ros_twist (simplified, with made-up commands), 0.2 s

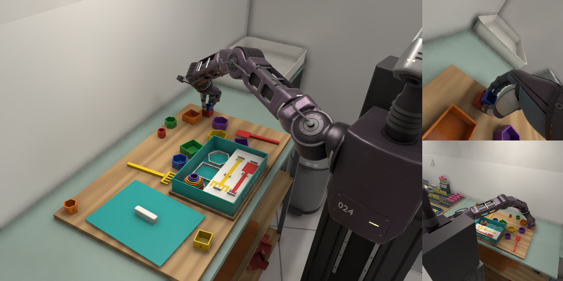R -175 -705 61, 0 0 -100, -99 -13 0, 25, tips 12 20 105, 20 58 105, 5 59 105, -9 36 47, -18 35 43. Base. Camera 745 107 773, -62 -53 -58, -67 74 5

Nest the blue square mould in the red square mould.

twist: {linear: {x: 0.000, y: 0.000, z: 0.000}, angular: {x: 0.00, y: 0.00, z: 0.00}}
gripper: {position: 0.041}
thumb: {thumb_x: 0.000, thumb_y: -0.029, thumb_z: 0.000}
index: {index_x: 0.000, index_y: 0.028, index_z: 0.001}
middle: {middle_x: 0.000, middle_y: 0.028, middle_z: 0.001}
ring: {ring_x: 0.002, ring_y: -0.002, ring_z: 0.013}
little: {little_x: -0.002, little_y: -0.005, little_z: 0.015}
cmd_vel: {linear: {x: 0.000, y: 0.000}, angular: {z: 0.00}}
